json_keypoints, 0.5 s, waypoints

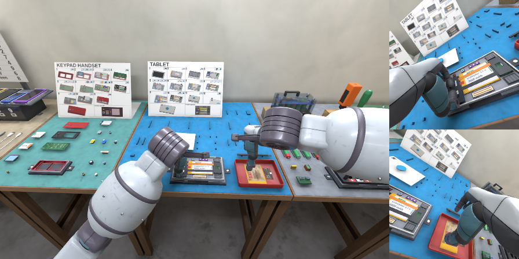R 697 -174 94, 4 -1 -100, 100 -9 4, 49, tips 21 11 153, 22 105 154, 9 54 93. L 691 76 17, -1 1 -100, -99 -11 1, 2, tips 24 -41 131, 27 -73 133, 8 -55 82. Base. Camera 236 3 556, 80 3 -60, 4 -100 0
{"right": {"points": [691.8, -172.6, 213.5, 662.9, -170.8, 92.1, 731.1, -176.8, 95.2], "thumb": [21.5, 10.6, 153.2], "index": [21.7, 105.1, 154.3], "middle": [8.9, 54.0, 93.1]}, "left": {"points": [692.6, 75.3, 136.6, 680.4, 75.2, 16.7, 702.5, 77.7, 16.6], "thumb": [23.7, -41.1, 131.1], "index": [27.1, -72.6, 133.4], "middle": [8.5, -54.9, 81.9]}, "base": [0.0, 0.0, 0.000]}

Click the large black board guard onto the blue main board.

{"right": {"points": [692.3, -172.7, 213.0, 662.7, -171.4, 91.7, 731.2, -177.5, 94.4], "thumb": [21.7, 10.7, 153.3], "index": [21.8, 105.0, 154.4], "middle": [8.9, 54.0, 93.2]}, "left": {"points": [692.7, 75.4, 144.6, 679.1, 75.1, 24.8, 703.8, 77.9, 24.5], "thumb": [24.0, -39.9, 131.4], "index": [26.4, -75.7, 133.5], "middle": [8.5, -54.5, 84.9]}, "base": [0.0, 0.1, 0.000]}
